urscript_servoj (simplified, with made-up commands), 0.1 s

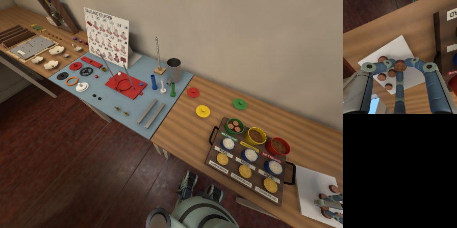R joints 51 15 119 12 41 -100, 237 -313 67, -1 1 -100, 77 64 0, 25, tips 0 -19 146, 18 10 146, -19 10 146. Torso joints 203. Base. Camera 33 242 613, 42 24 -88, 50 -87 0
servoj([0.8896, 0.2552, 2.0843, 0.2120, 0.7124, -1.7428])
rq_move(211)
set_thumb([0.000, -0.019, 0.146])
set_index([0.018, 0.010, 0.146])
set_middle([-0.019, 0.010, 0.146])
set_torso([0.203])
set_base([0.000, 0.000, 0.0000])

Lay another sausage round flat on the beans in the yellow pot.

servoj([0.8206, 0.1855, 2.0669, 0.2010, 0.8278, -1.6949])
rq_move(237)
set_thumb([0.000, -0.015, 0.144])
set_index([0.011, 0.006, 0.143])
set_middle([-0.012, 0.007, 0.143])
